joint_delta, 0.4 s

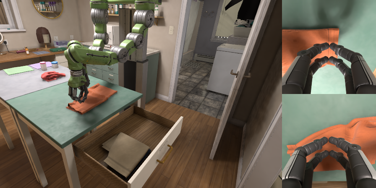R joints -20 1 44 67 126 145 -31, 496 -29 214, -1 6 -100, -100 9 1, 0, tips 18 -9 146, 18 7 147, -18 7 146, -18 -8 147. L joints -11 32 21 51 136 130 -41, 623 82 216, 0 -4 -100, 100 -10 1, 0, tips 18 8 147, 18 -7 147, -18 -8 147, -18 8 147. Torso joints 766. Base. Camera 1152 732 653, -80 -40 -45, -46 89 5

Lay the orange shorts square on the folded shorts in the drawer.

R498489508508494506498499t500507498i500492497m500492497r500508497 L499486512511492512493500t500479488i500531481m500529482r500471481 B510494519
